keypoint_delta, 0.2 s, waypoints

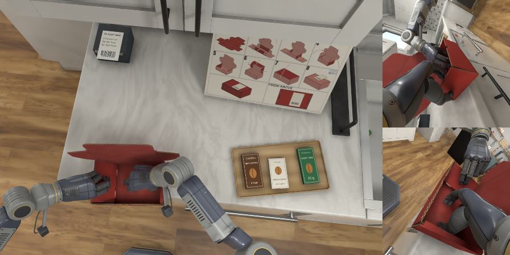R -146 1059 130, -1 100 0, -100 -1 1, 54, tips 15 12 124, 23 80 125, 6 83 125, -10 40 66, -22 39 60. L -288 1022 143, 24 84 49, -97 23 9, 36, tips 15 -22 123, 23 -76 125, 6 -69 125, -10 -40 64, -22 -40 58. Base. Camera 1990, 0 95 30, 100 -1 0

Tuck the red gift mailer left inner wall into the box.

R500509500496500500505501500t501504500i500501500m500501501r500500500l500500500 L492505502510499500501499500t500500500i500501500m500503499r500500498l500500500 B500500500
